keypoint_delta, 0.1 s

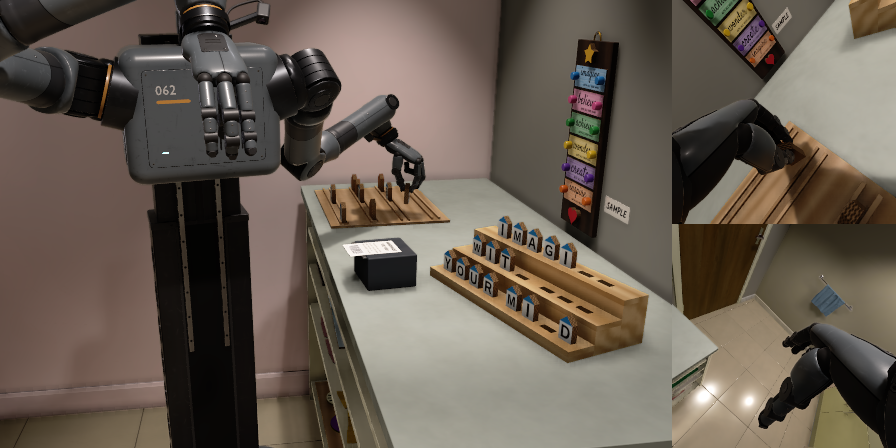R -136 160 871, 0 100 0, 32 0 -95, 96, tips 17 -13 122, 29 106 123, 6 107 125, -18 107 121. L 197 481 1844, 0 100 1, -98 0 21, 7, tips 16 -36 123, 25 -59 125, 6 -59 125, -13 -41 60. Base. Camera 1400, 0 30 95, 100 1 0

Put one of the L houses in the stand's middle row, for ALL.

R501500500t500500500 L516484450511500502492500491t503475490i499513495m500513494r500499497
